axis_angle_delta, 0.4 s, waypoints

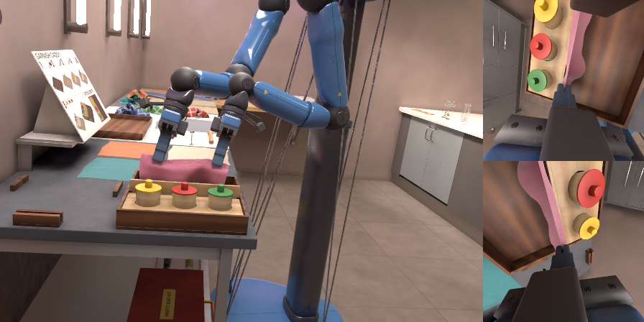R 488 303 984, 28 34 -90, 9 92 37, 2. L 331 319 985, 27 34 -90, -9 -92 -37, 2. Base. Camera 513 1397 1286, -22 -94 -26, -98 20 10

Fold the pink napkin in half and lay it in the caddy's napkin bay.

right position: 0.1 0.6 -0.2; rotation: 0.46 -0.88 -0.11 0.2; gripper: 0.3
left position: 0.0 0.7 -0.2; rotation: 0.83 -0.09 -0.55 0.2; gripper: 0.3
base: 0.0 0.0 0.0
